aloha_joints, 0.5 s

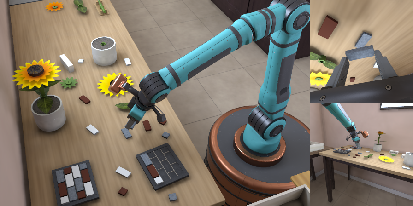R joints 11 2 108 -24 55 59, 699 -194 82, 22 -37 -90, 85 52 -1, 52. Camera 1146 567 1017, -43 -58 -69, -80 59 0
[0.185, 0.035, 1.887, -0.414, 0.952, 1.035, 0.47]

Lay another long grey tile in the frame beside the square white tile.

[0.029, -0.007, 1.939, -0.308, 0.842, 0.717, 0.46]
